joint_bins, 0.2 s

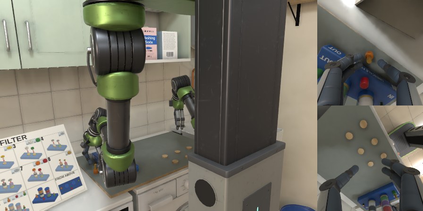R joints 7 1 137 -14 -99 -165, 444 -295 190, 0 0 -100, -87 49 0, 52, tips 0 -35 145, 12 34 147, -12 34 146. L joints -17 10 101 -29 -83 -135, 557 127 65, 0 0 -100, 86 52 0, 34, tips 0 26 146, 12 -25 146, -12 -25 147. Torso joints 670. Base. Camera -446 494 546, 78 -59 -21, -60 -80 -3

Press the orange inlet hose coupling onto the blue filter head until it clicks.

128 128 128 128 128 128 107 128 128 128 128 128 128 128 128 128 128 127 122 127 135 132 53 128 125 128 128 130 128 128 131 128 128 128 128 128
